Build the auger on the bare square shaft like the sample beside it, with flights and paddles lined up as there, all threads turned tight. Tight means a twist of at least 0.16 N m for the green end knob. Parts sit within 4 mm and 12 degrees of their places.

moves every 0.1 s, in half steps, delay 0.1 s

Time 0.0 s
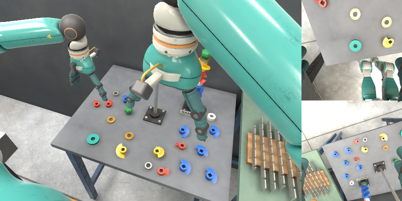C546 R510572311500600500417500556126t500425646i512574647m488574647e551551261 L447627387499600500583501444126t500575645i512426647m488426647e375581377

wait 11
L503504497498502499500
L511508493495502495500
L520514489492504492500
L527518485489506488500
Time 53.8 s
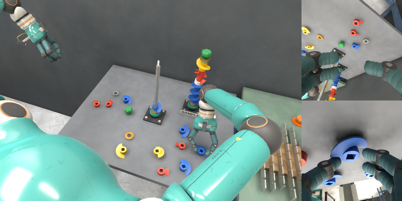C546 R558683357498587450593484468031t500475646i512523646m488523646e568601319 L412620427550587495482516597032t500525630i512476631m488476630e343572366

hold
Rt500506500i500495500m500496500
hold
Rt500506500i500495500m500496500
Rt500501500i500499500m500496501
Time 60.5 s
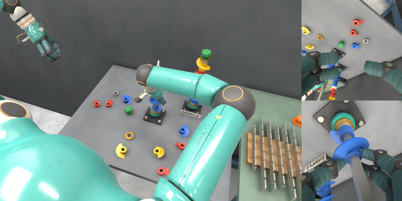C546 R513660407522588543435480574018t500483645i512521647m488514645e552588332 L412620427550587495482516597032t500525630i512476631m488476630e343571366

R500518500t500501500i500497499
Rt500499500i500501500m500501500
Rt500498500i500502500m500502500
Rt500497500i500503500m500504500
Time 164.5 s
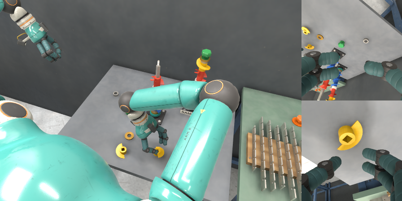C546 R514674356547586481561484578030t500476645i512524647m488523646e544588337 L412620427550587495482516597032t500525630i512476631m488476630e343572366

hold
R500502500
R497514503500498502500
R495528505502496501500
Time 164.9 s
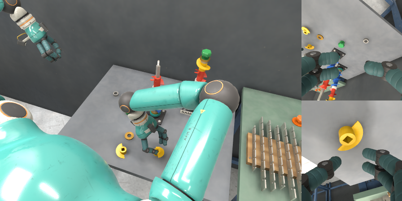C546 R514674356547587481561484578030t500476645i512524647m488523646e544588337 L412620427550587495482516597032t500525630i512476631m488476630e343572366

R495534505
R498532500
R500526500
R500518500
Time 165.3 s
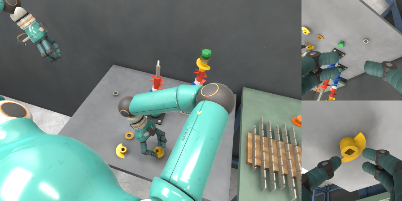C546 R513681357546587483559484579030t500476645i512524647m488523646e543592339 L412620427550587495482516597032t500525630i512476631m488476630e343572366

R500510500
hold
hold
Rt500504500i500496500m500496500
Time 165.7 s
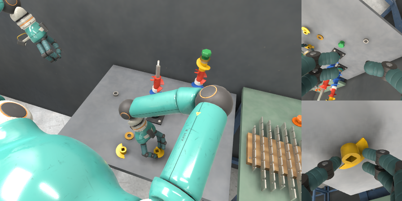C546 R513683357546587483559484579030t500476645i512524647m488523646e543594339 L412620427550587495482516597032t500525630i512476631m488476630e343572366

Rt500505500i500495500
Rt500505500i500495500m500495500
Rt500502500i500498500m500499500
Rt500503499i500498499m500499500
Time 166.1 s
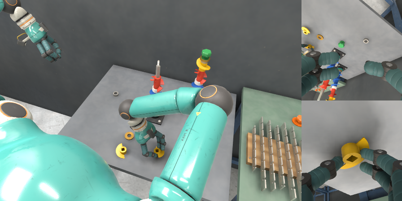C546 R513683357546587483559484579023t500480646i512520647m488519646e543594339 L412620427550587495482516597032t500525630i512476631m488476630e343572366

Rt500506498i500495498m500497499
Rt500508497i500493498m500495498
Ri500493498
Rt500507498i500491498m500496499
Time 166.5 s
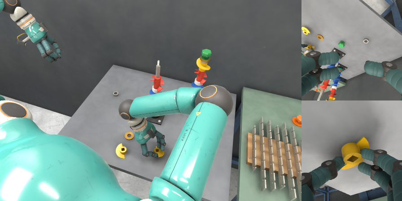C546 R513683357546587483559484579019t500482645i512520647m488516645e543594339 L412620427550587495482516597032t500525630i512476631m488476630e343572366

hold
hold
R500488500t500507498i500490497m500499500
R500476500
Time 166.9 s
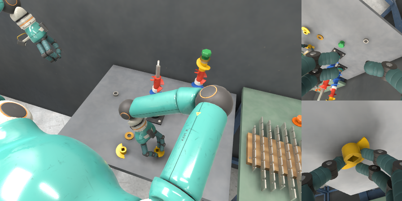C546 R513683357546587483559484579017t500482645i512521647m488513645e543594339 L412620427550587495482516597032t500525630i512476631m488476630e343572366

R500462502500498500500
R505450505500496500500e505460486
R515432511500492500500e507448480
R525416518500488500500
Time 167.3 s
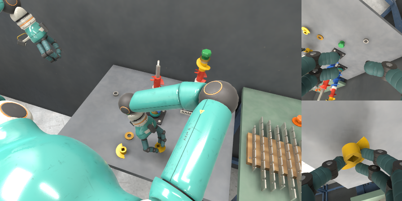C546 R514674358547587484558484580017t500482645i512521647m488512645e544588337 L412620427550587495483516597032t500525630i512476631m488476630e343572366

R529402526502486500500
R532400527501486498500
R529396532501486498500
R527396532502486500500e507448463
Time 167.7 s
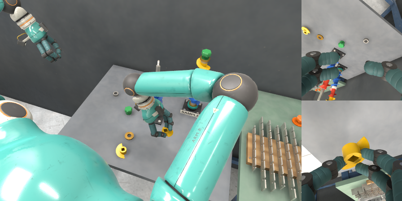C546 R520653363549587490549482585017t500482645i512521647m488512645e548576330 L412620427550587495482516597032t500525630i512476631m488476630e343572366

R525394533502488500500e505450464
R521394534502488500500e499458471
R517396535500488500500e492462477
R511396536500490498500e483464484
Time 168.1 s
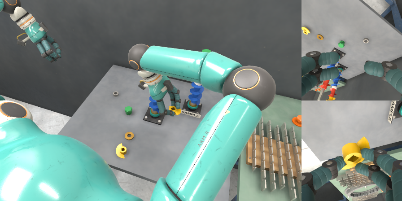C546 R525630370549587496541482589017t500482645i512521647m488512645e549566322 L412620427550586495482516597032t500525630i512476631m488476630e343572366

R504396540501490498500e475466492
R497398544502490500500e467468500
R486404551502492500500e455474509
R475412556502492500500e439480522
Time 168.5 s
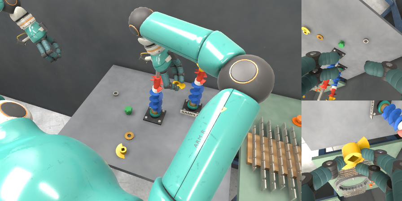C546 R526608379549587499535481592017t500482645i512521647m488512645e544559320 L412620427550587495482516597032t500525630i512476631m488476630e343572366

R462430561501494498500e426488533
R453454566501496498500e416500542
R449484575502496500500e411516549
R456508579502496500500
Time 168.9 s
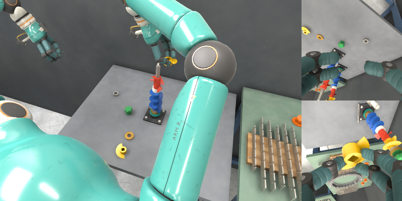C546 R518595393550587502531481593017t500482645i512521647m488512645e529556327 L412620427550587495482516597032t500525630i512476631m488476630e343572366

R472518567
R488518549
R498510525i500489496
R500504508
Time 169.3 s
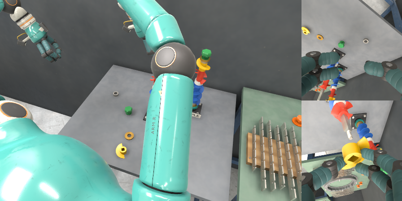C546 R513598405550587502530480593017t500482645i512521647m488512645e514563337 L412620427550587495482516597032t500525630i512476631m488476630e343572366

hold
hold
R499514502500504500500
R499530504500508500500
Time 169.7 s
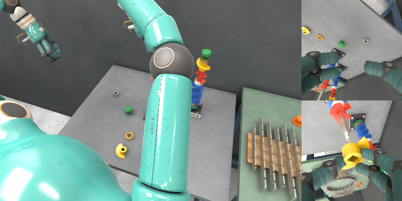C546 R513598406550587503530480593017t500482645i512520647m488512645e513564338 L412620427550587495482516597032t500525630i512476631m488476630e343572366

R501540504500508500500
R500542500
R500544498
R500546500
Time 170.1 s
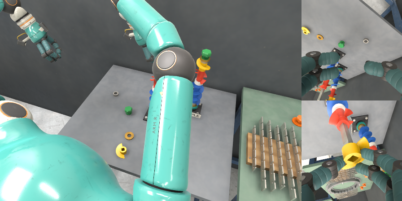C546 R513607406550587501534480592017t500482645i512520647m488512645e514567339 L412620427550587495482516597032t500525630i512476631m488476630e343572366

R500554500e519512503
R500562500e519514503
R500552500
R500540500t500505498i500492498
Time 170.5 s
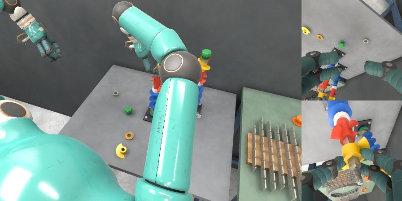C546 R513619406550587501534480592017t500482645i512520647m488512645e518570340 L412620427550587495482516597032t500525630i512476631m488476630e343571366

R500520500t500502499i500497499
Rt500499500i500501500m500501500
Rt500498500i500502500m500502500
Rt500497500i500503500m500504500
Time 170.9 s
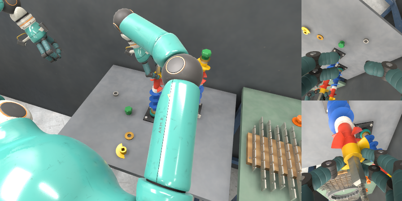C546 R512623406550587501534480592019t500481645i512522647m488513645e520572341 L412620427550587495483516597032t500525630i512476631m488476630e343572366

Rt500496500i500504500m500505500
Rt500495500m500508501
Ri500501500m500507502
Rm500506501
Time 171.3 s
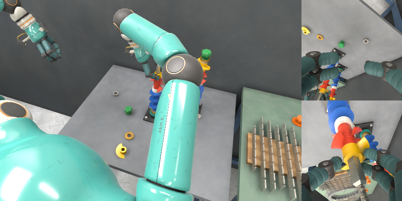C546 R513623406550587501534480592030t500476645i512526647m488520645e520573341 L412620427550587495483516597032t500525630i512476631m488476630e343572366

Ri500499500m500503501
hold
Rm500501500
Rm500501500
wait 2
R496490501
R489482505
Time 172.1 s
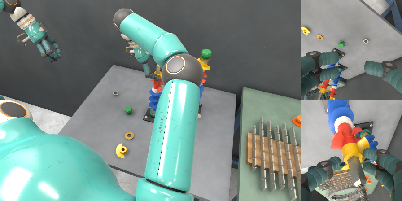C546 R513623406550587501534480592032t500475645i512525647m488524646e520573341 L412620427550587495482516597032t500525630i512476631m488476630e343572366

R476476510
R465474515
R459476517
R458482513i500499499
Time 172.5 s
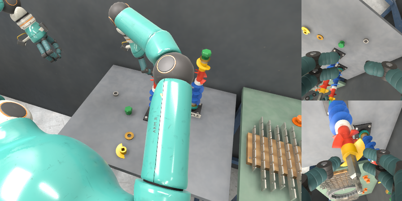C546 R507617409550587501534480592032t500475645i512525647m488524646e510573343 L412620427550587495482516597032t500525630i512476631m488476630e343572366

R460484490t500504499i500496499m500498500
R461486460t500499500i500499500m500501500e507472486
R464500433t500503500i500498500m500498500e535460477
R466518416498502500500t500499500i500501500m500500501e546466478
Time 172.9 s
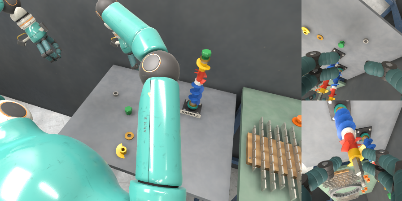C546 R498614405550587501533480592030t500476645i512523646m488524646e510568340 L412620427550587495483516597032t500525630i512476631m488476630e343572366

R467538411t500499500e546480484
R468554415498504500500e537494491
R472568423496504501500e526506497
R476572430
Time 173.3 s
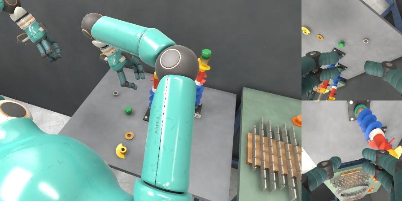C546 R491622388550587500534480592031t500476645i512523646m488524647e517566338 L412620427550587495482516597032t500525630i512476631m488476630e343572366

R477578434496504501500
R478584439
R480588445496504501500
R481590449496504501500
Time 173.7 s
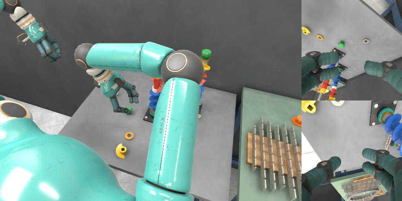C546 R486638374550587498536481591031t500475645i512523646m488523647e519570340 L412620427550587495483516597032t500525630i512476631m488476630e343572366

R482592453496504501500e487538520
R482594455496504501500
R484592461498504500500
R488588468498504500500
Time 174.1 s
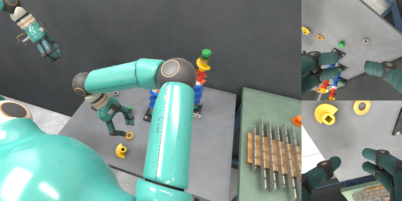C546 R482658364549587494539484591031t500475645i512523646m488523647e517578344 L412620427550587495482516597032t500525630i512476631m488476630e343572366

R492568477
R495548487498502500500
R497524495
hold
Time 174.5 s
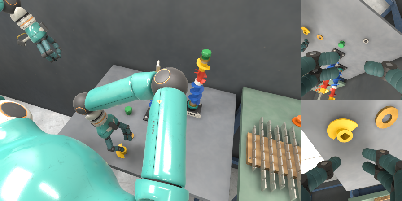C546 R480673359549587492541485590031t500475645i512523646m488523647e514588348 L412620427550587495482516597032t500525630i512476631m488476630e343572366

hold
R494504501500502502500
R490512501499504502500
R492518500498504500500
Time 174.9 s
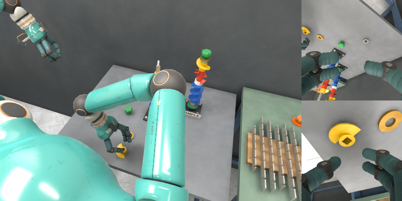C546 R479675359549587491542485590031t500475645i512523646m488523647e514589348 L412620427550587495482516597032t500525630i512476631m488476630e343572366

R496520501
R499524502
R500528502
R500526500e493508504
